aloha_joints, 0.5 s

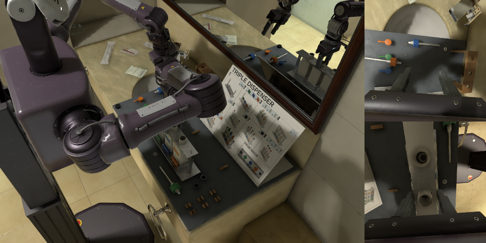R joints 102 9 -115 100 -66 8 90, 416 4 162, 0 0 -100, -100 0 0, 50. L joints 119 42 -130 103 -68 -2 57, 535 278 230, 23 19 -95, 97 -2 23, 60. Torso joints 786. Base. Camera 31 -716 1080, 35 58 -73, 87 -50 1
[2.074, 0.733, -2.266, 1.800, -1.190, -0.028, 0.994, 0.55, 1.781, 0.163, -2.005, 1.746, -1.147, 0.133, 1.569, 0.45, 0.786, 0.000, 0.000, 0.000]

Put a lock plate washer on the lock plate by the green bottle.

[2.023, 0.737, -2.243, 1.770, -1.180, -0.077, 0.910, 0.18, 1.808, 0.176, -1.986, 1.765, -1.167, 0.156, 1.574, 0.53, 0.786, 0.000, 0.000, 0.000]
